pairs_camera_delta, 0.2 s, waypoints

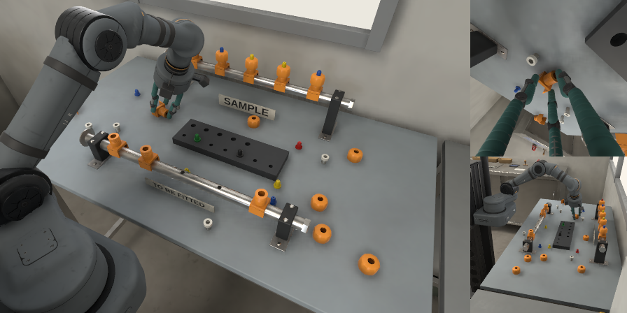R -226 -152 945, -37 42 83, 70 72 -5, 44. Base. Camera 600, 1 -70 -71

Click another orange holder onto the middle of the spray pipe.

position x=+0 y=-2 z=-1 rotation rx=+0.0 ry=+0.1 rz=-0.1 grip=-14
